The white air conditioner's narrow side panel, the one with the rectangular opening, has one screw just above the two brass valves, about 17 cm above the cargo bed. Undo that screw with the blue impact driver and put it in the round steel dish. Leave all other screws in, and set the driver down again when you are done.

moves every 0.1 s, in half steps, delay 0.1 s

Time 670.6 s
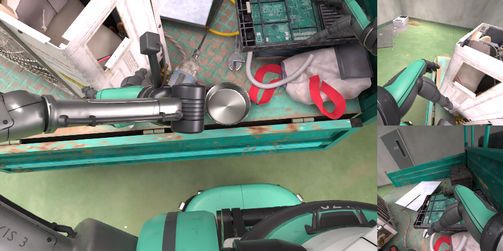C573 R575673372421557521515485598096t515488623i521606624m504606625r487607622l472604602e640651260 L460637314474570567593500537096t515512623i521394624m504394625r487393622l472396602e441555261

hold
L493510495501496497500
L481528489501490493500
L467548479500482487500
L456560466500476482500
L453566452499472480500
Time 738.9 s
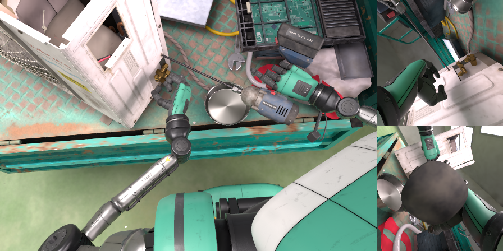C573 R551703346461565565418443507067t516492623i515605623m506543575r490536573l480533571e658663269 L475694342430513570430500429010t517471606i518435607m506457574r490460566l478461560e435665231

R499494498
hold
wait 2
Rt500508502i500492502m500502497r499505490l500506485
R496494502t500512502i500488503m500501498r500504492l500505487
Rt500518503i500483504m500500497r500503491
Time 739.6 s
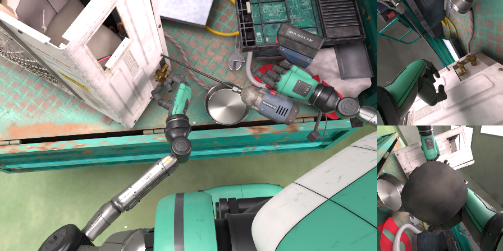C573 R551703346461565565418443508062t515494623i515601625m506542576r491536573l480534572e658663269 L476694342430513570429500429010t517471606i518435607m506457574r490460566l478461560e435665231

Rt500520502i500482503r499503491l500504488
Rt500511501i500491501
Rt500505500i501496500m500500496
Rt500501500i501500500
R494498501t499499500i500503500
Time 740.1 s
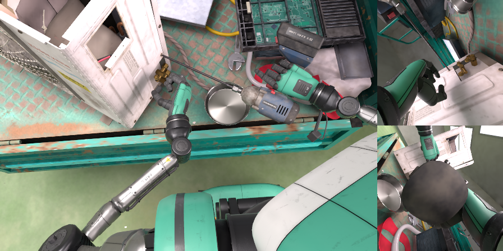C573 R551703346460565565418443507043t516507625i515588627m506542576r491536574l479535572e658664269 L476694342430513570429500429010t517471606i518435607m506457574r490460566l478461560e435665231

Rt499498500i500504499
Rt499497500i500504499
Rt499498500i500503499
Rt499499500i500504500
hold
Rt500502500m500502498r499504492l500504487
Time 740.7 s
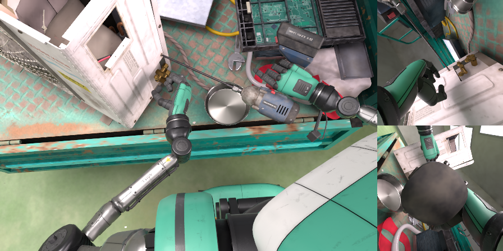C573 R551703347460565565418443507055t515499624i515596626m506541576r491536574l479535572e658664269 L476694342430513570429500429010t517471606i518435607m506457574r490460566l478461560e435665231

Rt500512501i500490501
Rt500522501i500479501m500500496
Rt501529499i501473500
Rt500519500i501484500
Rt500506500i501497500
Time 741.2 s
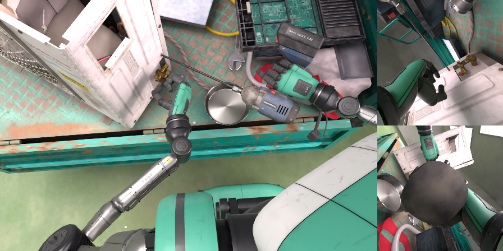C573 R551703346460564565419442507030t516516624i515579627m506541576r491537574l479536572e658664269 L476694342430513570430500429010t517471606i518435607m506457574r490460566l478461560e435665231

Rt499496501i500505500
Rt499494501i500508500
Rt499494501i500508500
Rt499496500i500506500
Rt499497500i500505500
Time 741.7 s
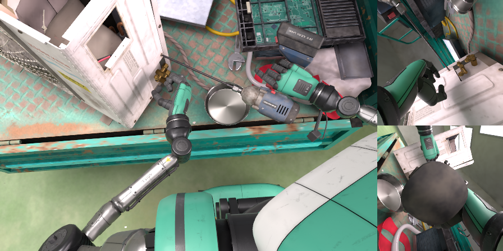C573 R551703347460565565418443507045t516506625i515589627m506541576r491537574l479536572e658664269 L476694342430513570430500429010t517471606i518435607m506457574r490460566l478461560e435665231

Rt500501500i500501500
Rt499507500i500495500
Rt499513501i500489501
Rt500515500i501488500
Rt500508500i500495500
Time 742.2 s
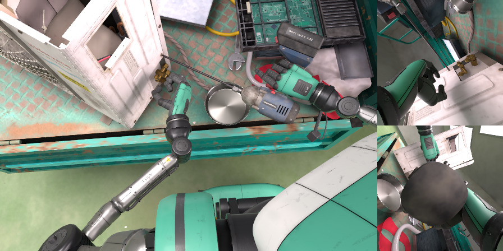C573 R551703347460565565418443507044t516506625i515588627m506541576r491537574l479536572e658664269 L476694342430513570429500429010t517471606i518435607m506457574r490460566l478461560e435665231

Rt499502500i500501500
Rt499497501i500506500
Rt499495501i500507500
R495496498t499497500i500506499
Rt499499500i500504499
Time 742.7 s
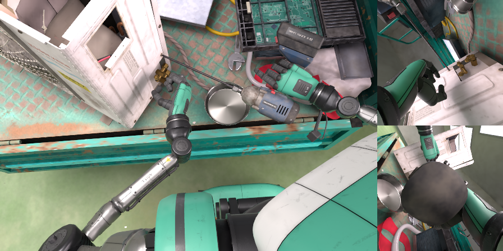C573 R551703347460565565418443507048t516503625i515591627m506541576r491537574l479536572e658664269 L476694342430513570430500429010t517471606i518435607m506457574r490460566l478461560e435665231

R494494501t499505500i500498500
Rt499510501i500492501m500500495
R495492503t499499500i500500499m500503498r500502493l500503488
R497498499500500500500r500503492l499504488
R496500497t499496500i500505499m500503497r499503491l500504485
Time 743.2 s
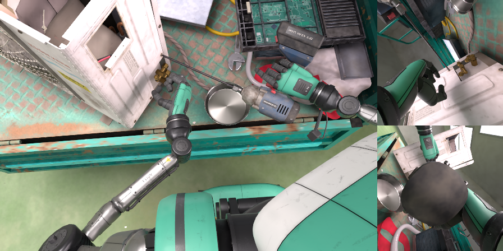C573 R552702347460564565418443507048t515502624i515590626m506542577r491537574l479536572e658663270 L476694342430513570430500429010t517471606i518435607m506457574r490460566l478461560e435665231

Rt499499500r499504490l499505485
Rr499504489l500505483
Rt499502500i500499500m500503496r499505488l499506483
Rm500503495l499506482
Rt500503500m500502496r499506487
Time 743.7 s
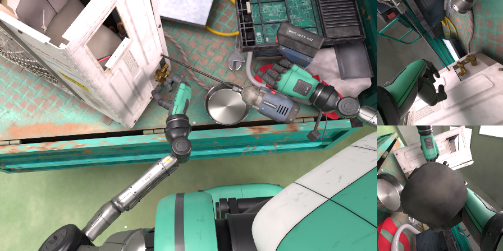C573 R551703347460564566419442507054t515498624i515593625m506543577r491537574l479536572e657666267 L476694342430513570430500429010t517471606i518435607m506457574r490460566l478461560e435665231

Rt500503501r499507486l499505481
Ri500498500r499506488l499505483
Rt500507501i500495501m500501497r499504491l500504486
R495494498t500512501i500490501m500500496r499503491l500504487
Rt500517500i500486500r499503492
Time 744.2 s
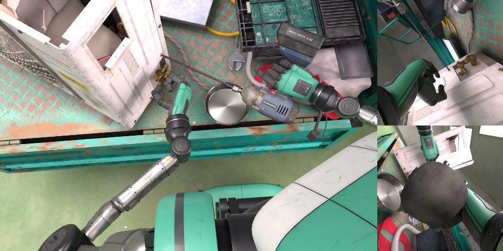C573 R551703347460564566419442507050t515501624i515589626m506543577r491537574l479536572e657666267 L476694342430513570429500429010t517471606i518435607m506457574r490460566l478461560e435665231

R493494499t500512500i500491500m500500496l500503487
Rt500503500i500501500m500500496
Rt499498500i500506500
Rt499496501i500506500
R495496498i500504500
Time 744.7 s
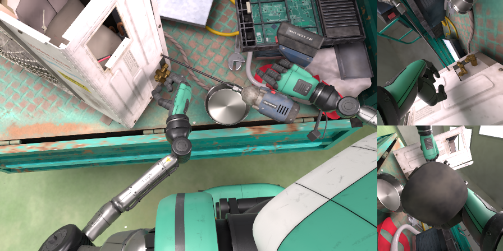C573 R551703347460564566419442507042t516506624i515585626m506542576r491537574l479536572e657666267 L476694342430513570429500429010t517471606i518435607m506457574r490460566l478461560e435665231

Rt499499500i500503500
R493496499t500501500i500503500
Rt499504500i500499500
Rt499502500i500502499m500501499r499504491l500504486
R497498499500500500500r499504490l499505487
Rm500502498r499505490l499505484
Ri500501500r499505489l499506484
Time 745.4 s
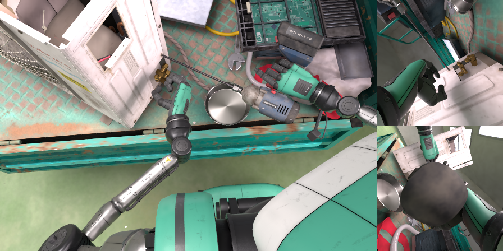C573 R551703347459563566419442506049t516502624i515589625m506542577r491537574l479536572e656668265 L476694342430513570430500429010t517471606i518435607m506457574r490460566l478461560e435665231

Rt499503500r499506488l499506482
R496496497t499503501m500502497r499506487l499508483
Rt499504501i500498500m500503495l499506482
R495494498t499506501i500496501m500501497r499504491l500504486
Rt500511500i500491500m500500496r500503491l500503487
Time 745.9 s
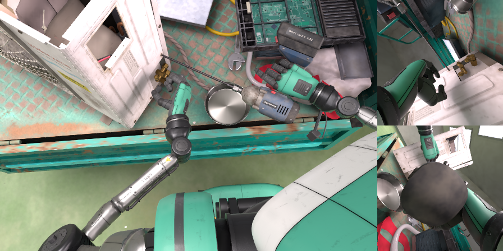C573 R552703347459563566419442506049t515502624i515589625m506543577r491537574l479536572e656668265 L476694342430513570429500429010t517471606i518435607m506457574r490460566l478461560e435665231

Rt500516500i500487500r500503492
Rt500516500i501488500m500500496
Rt499497500i500507500m500501498r499504491l499505488
Rt499493500i500511500r499504490l499504485
Rt498492500i499512499r499505489l499506485
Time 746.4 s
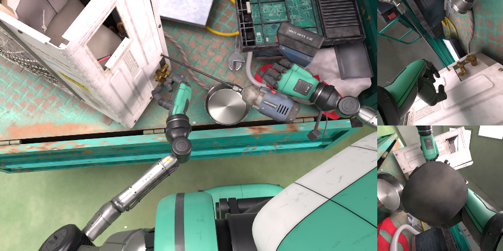C573 R551703347459563566419442506039t516509624i515583626m506542577r491537574l479536572e656668265 L476694342430513570429500429010t517471606i518435607m506457574r490460566l478461560e435665231

Rt499497500i500504499r499505489l499505483
R493496499t499500500i500499500m500501497r498506488l499507483
Rm499501496r498506487l499507481
R494496496t499503501m499502496r498507486l499507482
Rt499504501l499507481
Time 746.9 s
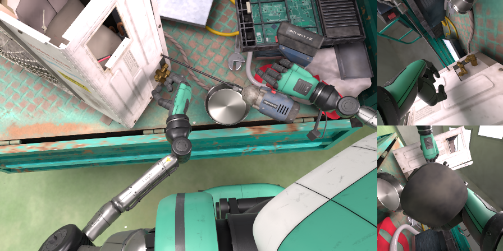C573 R551703347459563566419441506049t515502624i515588625m506542577r490537574l479536572e656669265 L476694342430513570429500429010t517471606i518435607m506457574r490460566l478461560e435665231

Rt499505501m500502495r499508485
Rt499506501l499507480
Rm500502495l499507481
Rt499506500m500502494r499508485l499507480
Rt499502500i500499500m500503494r499507485l499506480
Rt500503500i500497500m500501497r499504490l500504485
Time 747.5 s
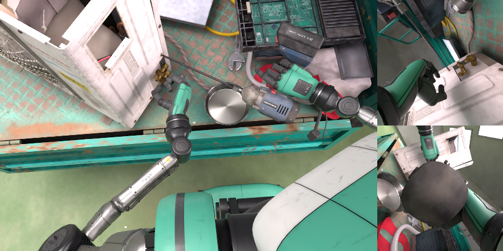C573 R551703347459563566419442506046t515504625i515588625m506543576r491537574l479535572e656668265 L476694342430513570430500429010t517471606i518435607m506457574r490460566l478461560e435665231

Rt501510500i501488500m500500497r499503491l500504487
Rt501520500i501480499r500503492l500504488
R493496499t500520499i501482498
Rt498499500i499509500m500501497r499504491l499505487
Rt498493500i499515500r499504490l499505485
R495498498t498491500i499516500r499505489l499506485
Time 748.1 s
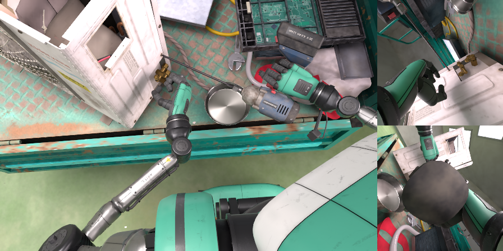C573 R551703347459563566419441505028t516515624i516574625m506542577r491537574l479536572e655669264 L476694342430513570429500429010t517471606i518435607m506457574r490460566l478461560e435665231

R495496498i500507500m500502496l499506483
Rt499499501i500499501r499506488l499507483
Rt499501501m501502495r499506487l499507481
Rt499503501i500496500m501501496r499507486l498508482
R493496499t499505501m500501495l499507480
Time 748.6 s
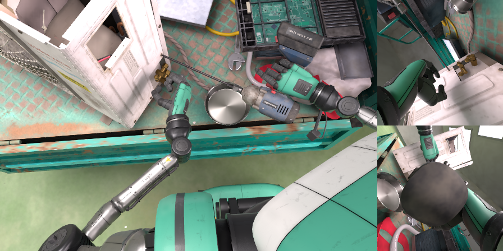C573 R551703347459563566419441506047t515503624i515587626m506543577r491537574l479536572e656669265 L476694342430513570430500429010t517471606i518435607m506457574r490460566l478461560e435665231

Rt499506501r498508485l499507481
Rt500510500i501492500m500501496r499504490l500504485
R497498499500500500500t501520499i502483499m500500496r499503491l500504487
Rt501526498i502477497r500503492
Rl500503487
Ri501489498m500500496l500503487
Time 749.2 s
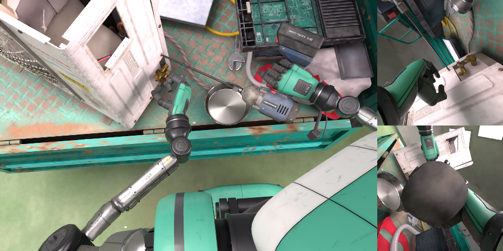C573 R552704347458562566419441505027t516516624i516573625m506543577r491537574l479536572e654671262 L475694342430514570430500429010t517471606i518435607m506457574r490460566l478461560e435665231

Rt500510499
R496498500m500500496 L497500499
Rt500505500i500496500m500500498r500501496l501501495
Rt499500500i500499500m500500499r500500499l500500499
Rt500498500i500501500m500500499r500500499l500500499
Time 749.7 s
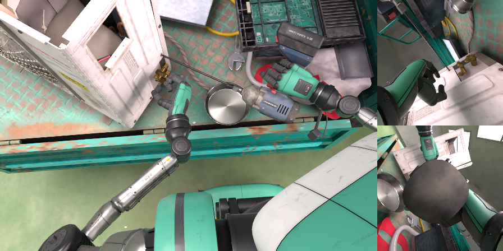C573 R551703347458562566420441504018t517522623i516569624m506542577r491537575l480536573e654672261 L476694342430513570429500429010t517471606i518435607m506457574r490460566l478461560e435665231

R497500499t500499500i500501500m500500499r500501499l500500499
Rt500499500i500501500r500501499l500501498
Ri500502500r500500499l500501499
Rt499494501i500509501r499502494l499501492
Rt498487501i499518501r499501493l499503487
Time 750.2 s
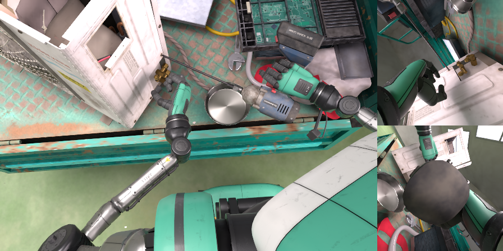C573 R551703348458561567420440505026t517516623i516573624m506542578r491536577l480535575e653673260 L475694342430513570430500429010t517471606i518435607m506457574r490460566l478461560e435665231

Rt498481501i499525501m500501497r499504490l499504484
Rt499479499i499521500r499503490
Rt500479496i500515498m500501496r499503490l499507484
Rt500484495i500508498m500501496r499504489l499507481
Rt500492497i500504499m500502495l499507483
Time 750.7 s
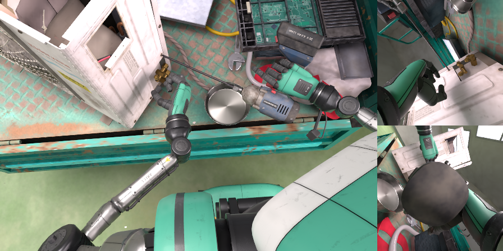C573 R552703348458562567420440505072t515485622i515603624m506542577r490537574l479537573e653672261 L475694342430513570429500429010t517471606i518435607m506457574r490460566l478461560e435665231

Rt502499499r499504488l499506481
Rt501504501m500502495r499508485l499507482
Rt500507502m500502494l500506480
Rt497508503l500506481
Rt496509503r499507485l500506480
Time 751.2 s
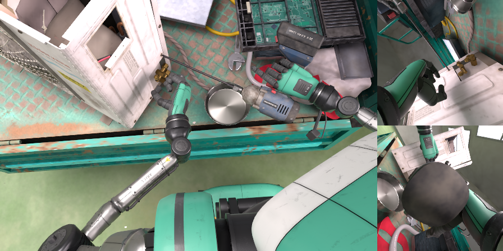C573 R552703348459562567420441505075t518484621i515606624m506543576r490538574l479536572e654672262 L475694342430513570430500429010t517471606i518435607m506457574r490460566l478461560e435665231

R496496496t496508502m500502493
Rt498507502l500506479
Rt501503500
Rt503501500m500503493r499507484l500505478
Rt504500500
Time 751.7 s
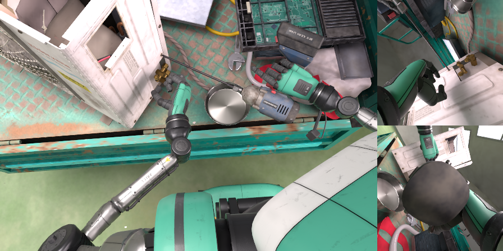C573 R552703348459562567420441505067t515492623i515606624m506543576r490538574l480536572e654672262 L475694342430513570429500429010t517471606i518435607m506457574r490460566l478461560e435665231

Rm499503492r499506484l499506479
Rl500506478
Rr499506483
hold
Rm500503492
Rt500501500m500503491r499506483l499506477
hold
Rm501503491r499506482l499506477
Rl499506477
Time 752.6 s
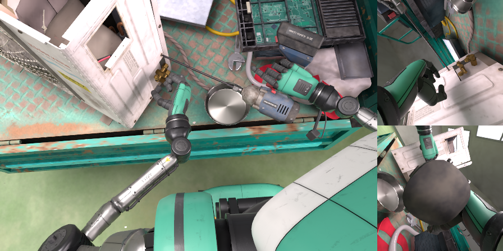C573 R551703348458562567420440505067t518492623i515606624m506544576r490537573l480534571e653672261 L475694342430513570429500429010t517471606i518435607m506457574r490460566l478461560e435665231

hold
hold
Rt499501500
Rm500503490
Rr499506482
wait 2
Rt499500500
Rm499503490r499506481l499506477
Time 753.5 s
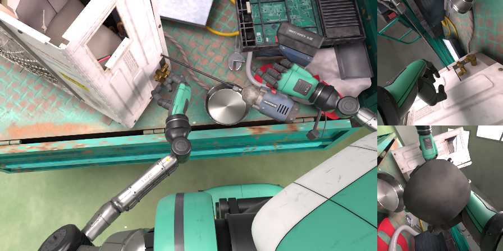C573 R551703348458562567420440505067t517493623i515606624m506544575r491537573l480534571e653672261 L475694342430513570429500429010t517471606i518435607m506457574r490460566l478461560e435665231

hold
hold
Rt499500500
hold
hold
Rm500503489
hold
hold
Rm501503489l498506477
Rt499500500
hold
Rl498506478
hold
hold
hold
Rm500503489
hold
Rl499506477
Rm499503489
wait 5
Rl498506478
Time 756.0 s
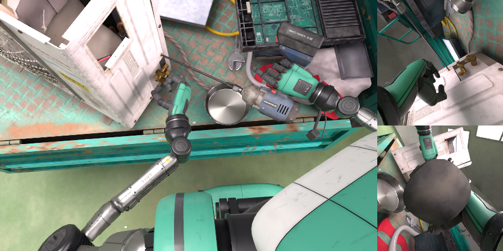C573 R551703348458561567420440505067t516492623i515606624m506544575r491536573l480534571e653673261 L475694342430513570429500429010t517471606i518435607m506457574r490460566l478461560e435665231

Rm500503490
hold
hold
Rm501503489
hold
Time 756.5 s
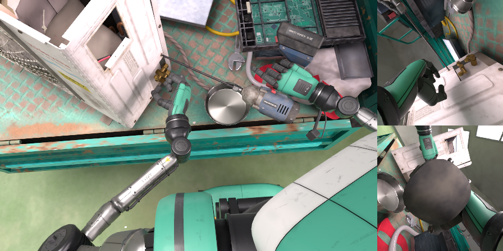C573 R551703348458561567420440505067t516492623i515606624m506544575r491536573l480534571e653673261 L475694342430513570429500429010t517471606i518435607m506457574r490460566l478461560e435665231

hold
hold
hold
hold
hold
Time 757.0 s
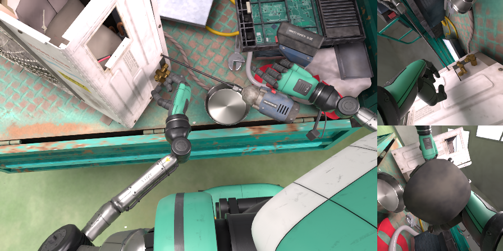C573 R551703348458561567420440505067t516492623i515606624m507544575r491536573l480534571e653673261 L475694342430513570429500429010t517471606i518435607m506457574r490460566l478461560e435665231

Rm500503490
hold
hold
Rm499503489
Rl499506477
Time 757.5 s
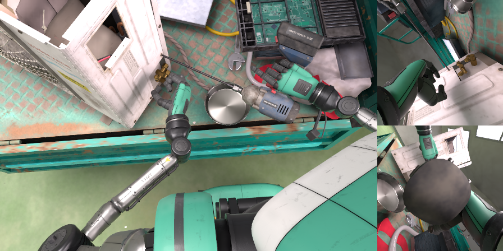C573 R551703348458561567420440505067t516492623i515606624m506544575r491536573l480534571e653673261 L475694342430513570429500429010t517471606i518435607m506457574r490460566l478461560e435665231

hold
Rt499501500
hold
hold
Rt499500500m500503490
hold
Rl498506478
hold
Rm501503490
hold
hold
hold
hold
hold
Rm500503489
hold
hold
Rm499503490
hold
Rt500500501
Rl499506477
Rt500501500r499506480
hold
Rt500502500
Rm500503489
hold
hold
Rm501503490r499506481l498506478
hold
hold
hold
hold
hold
Rm500503489
hold
hold
Rm499503490
hold
Rr498507481
hold
hold
Rl499506477
hold
Rm500503490
Rr499507481
hold
Rm501503490
hold
hold
Rr499507482
hold
Rl498506478
hold
Rm500503490
hold
Rm499503490
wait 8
Rm500503490l499506477
hold
hold
Rm501503490
hold
hold
hold
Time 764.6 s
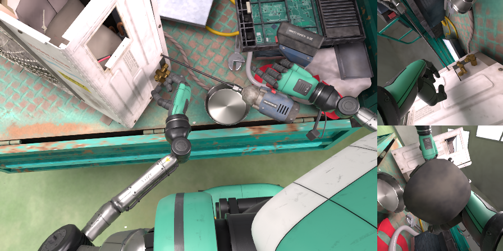C573 R551703348458561567420440505067t516493623i515606624m507544575r491536573l480534571e653673261 L475694342430513570429500429010t517471606i518435607m506457574r490460566l478461560e435665231

hold
Rm500503490l498506478
hold
R497500495496502496500
R495504489496504496500m499503490
R493508486498504496500
R491512487499504498500
R489510488499504498500
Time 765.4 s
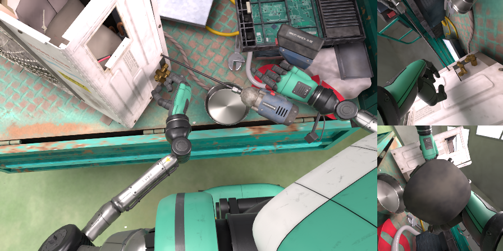C573 R551704346459562568421440507067t516493623i515606624m506544575r491536573l480534571e654671261 L475694342430513570429500429010t517471606i518435607m506457574r490460566l478461560e435665231

R488510486499504498500
R490508489499504498500
R490506494 L497500499
R492504497m500503490
hold
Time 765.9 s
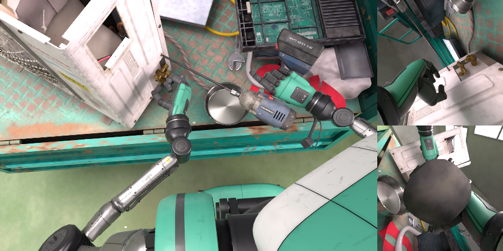C573 R550705344460560569422438509067t516493623i515606624m506544575r491536573l480534571e652675256 L476694342430513570429500429010t517471606i518435607m506457574r490460566l478461560e435665231

hold
hold
hold
Rm501503490
Rt499507503i500491502m500501494r499505488l500506482
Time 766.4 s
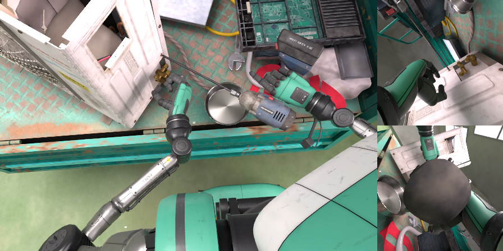C573 R550705344460560569422438509067t516493623i515606624m506544575r491536573l480534571e652676256 L476694342430513570429500429010t517471606i518435607m506457574r490460566l478461560e435665231

Rt499506502i500485502m500500498r499504492l500505487
Rt499505501i500484501m500500499r499504493l499505488
R498494510t499501500i500488500
Rt499501500i500495500r500503492
Rt500509502i500497501m500500497
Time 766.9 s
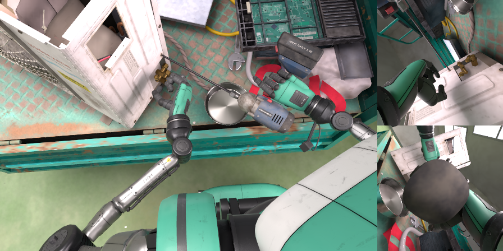C573 R550706342460560569423437509055t515495624i515588625m506543577r490537574l479535572e651676254 L476693342430513570429500429010t517471606i518435607m506457574r490460566l478461560e435665231

R496502502t500520502i501489500m500499496l500503487
Rt501530502i502479499
Rt501527500i502480498 L497500499
Ri501487499l500503487
Rt499511500i500494500
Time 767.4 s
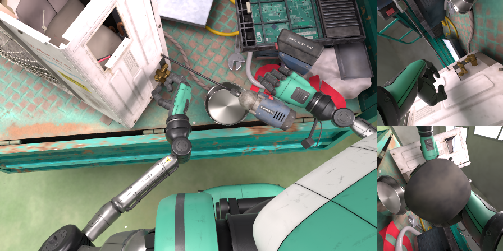C573 R550705344460560569422438508029t517513625i516572625m506543576r491538574l479536573e651676256 L476694342430513570429500429010t517471606i518435607m506457574r490460566l478461560e435665231

Rt499501501i500502501
Rt499495501i500506501
Rt499493500i500508500
R498498505499500494500t499494500i500508500
R496502500t499501500i500501500
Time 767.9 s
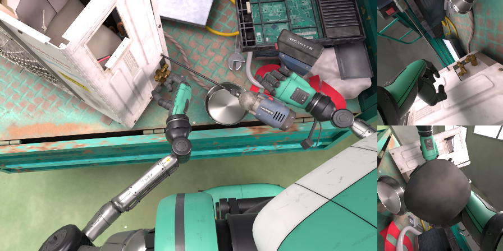C573 R550705344460560569422438509042t516505625i516581626m506543576r491538574l479536573e651676255 L476694342430513570429500429010t517471606i518435607m506457574r490460566l478461560e435665231

Rt500513501i501490500
Rt500523500i501481498
hold
hold
Rt499505501i500499501
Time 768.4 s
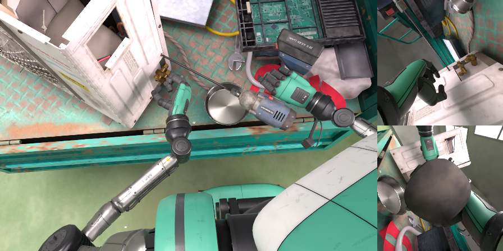C573 R550704344460560569422438508028t517514625i516572625m506543577r491538574l479536573e652675257 L476694342430513570429500429010t517471606i518435607m506457574r490460566l478461560e435665231

Rt499498501i500506502
Rt499494500i500509501
Rt499494500i500508500
Rt499498500i500503500
Rt500509501i500493500
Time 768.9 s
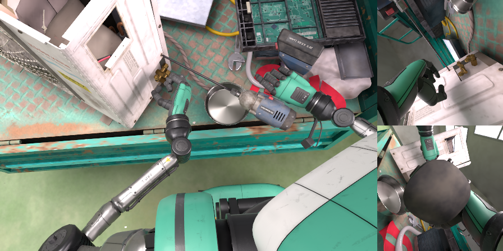C573 R550705344460560569422438509044t516504625i516583626m506543577r491538574l479536573e652675257 L476694342430513570429500429010t517471606i518435607m506457574r490460566l478461560e435665231

Rt500522500i501482498
Ri501482498
hold
Rt499507500i500497500
Rt499499501i500505501
